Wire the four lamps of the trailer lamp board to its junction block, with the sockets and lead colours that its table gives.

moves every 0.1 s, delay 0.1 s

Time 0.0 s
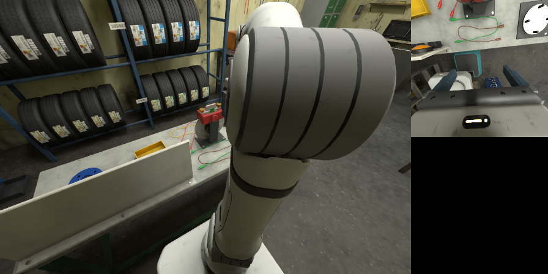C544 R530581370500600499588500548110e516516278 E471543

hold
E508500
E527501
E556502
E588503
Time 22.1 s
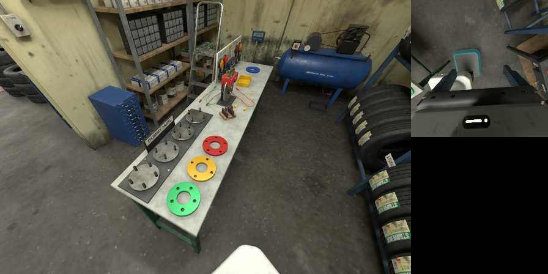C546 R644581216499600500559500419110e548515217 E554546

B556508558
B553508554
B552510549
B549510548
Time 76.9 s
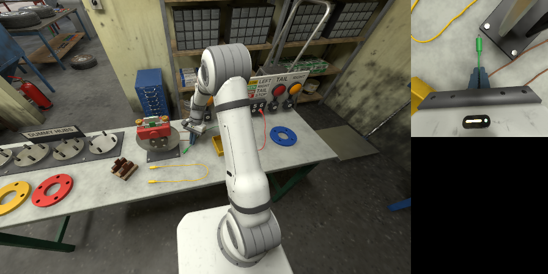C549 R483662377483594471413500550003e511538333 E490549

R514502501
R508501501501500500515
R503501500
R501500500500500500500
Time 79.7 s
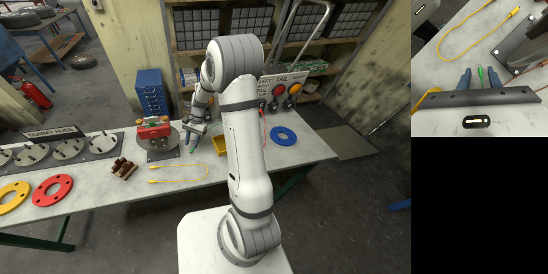C549 R481652365479588458411501546038e512532326 E490549

R501521501500495501500
R501520501500496501500
R500517501500498500500
R500511500
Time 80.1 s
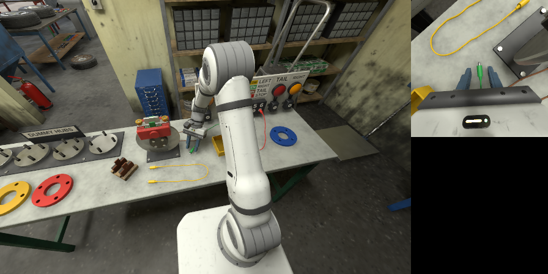C549 R482660365481588457409500540038e511537331 E490549

R500506500
R500502500
R500501500
R500500500
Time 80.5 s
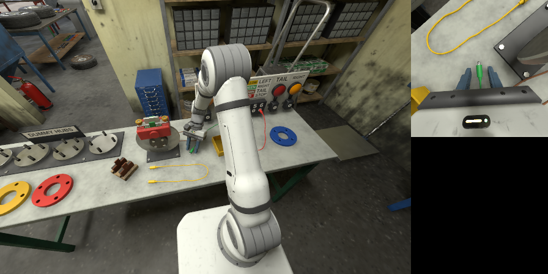C549 R481663365481588457408500540038e510539333 E490549

R500500500500500500462
hold
hold
hold
hold
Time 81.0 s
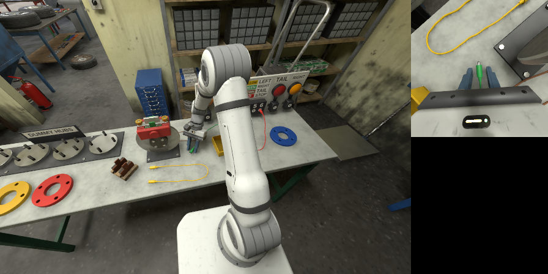C549 R481663365481588457408500540027e510539333 E490549

hold
hold
hold
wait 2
R500495500
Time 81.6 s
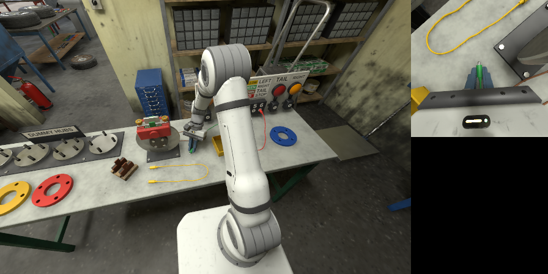C549 R481663365481588457408500540013e510539333 E490549

R500490500
R500480500500502500500
R501471500500505500500
R505460502500509500500
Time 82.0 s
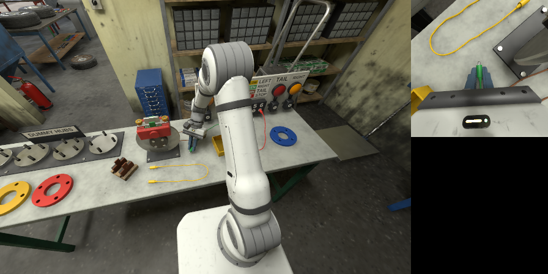C549 R481658365481588457409500541013e511536331 E490549

R509454505500514500500
R517452511500519500500
R525454515500522500500
R533460519499523501500
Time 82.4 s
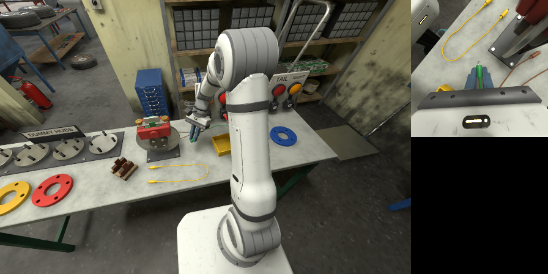C549 R485640368473589462419500559013e518528320 E490549

R540467521499523501500
R547475523500523500500
R550481523500523499500
R552485523500523500500
